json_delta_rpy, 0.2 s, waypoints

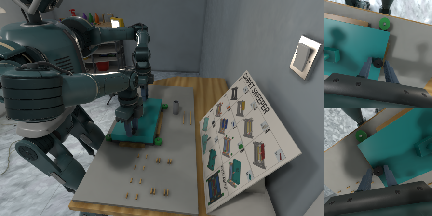R 373 -128 76, 0 0 -100, 29 96 0, 34. L 371 126 77, 0 0 -100, 4 100 0, 34. Base. Camera 553 -662 543, -10 83 -55, 99 12 0

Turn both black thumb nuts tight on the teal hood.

{"right": {"position": {"x": -0.3, "y": -0.1, "z": -0.6}, "rotation": {"roll": 0.1, "pitch": -0.3, "yaw": 25.8}}, "left": {"position": {"x": -0.2, "y": 0.2, "z": -0.5}, "rotation": {"roll": 0.0, "pitch": 0.0, "yaw": 23.0}}}
